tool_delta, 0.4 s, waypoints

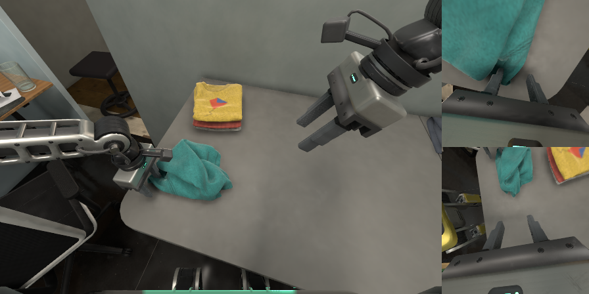R 151 241 218, -40 91 7, 20 1 98, 49. L -197 482 234, 8 100 -2, -21 0 -98, 49. Base. Head 0 53. Camera 1282, 0 79 61, 100 0 0

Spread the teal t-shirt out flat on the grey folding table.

R500500500 L500499502500500500489 B500500500 E500500
